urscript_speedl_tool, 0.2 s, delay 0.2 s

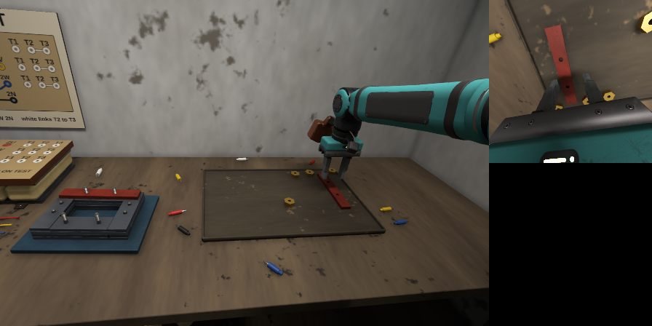R 303 396 675, 0 100 0, -99 0 -16, 46. Camera 465, 3 48 87, 100 -7 0

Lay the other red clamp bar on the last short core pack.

speedl(in_tool([0.000, 0.000, 0.000, 0.00, 0.00, 0.00]), a=5)
rq_move(149)
